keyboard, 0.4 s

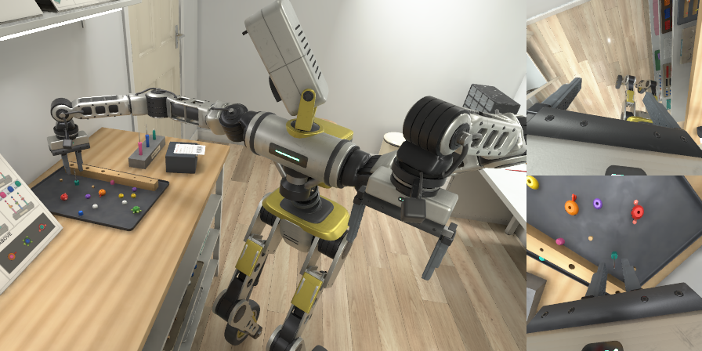R -569 674 1055, 0 100 0, -78 1 -63, 27. L 231 368 418, 0 100 0, -81 0 58, 110. Base. Camera 742, 5 52 85, 99 -10 0

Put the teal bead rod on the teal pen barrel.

R> f31
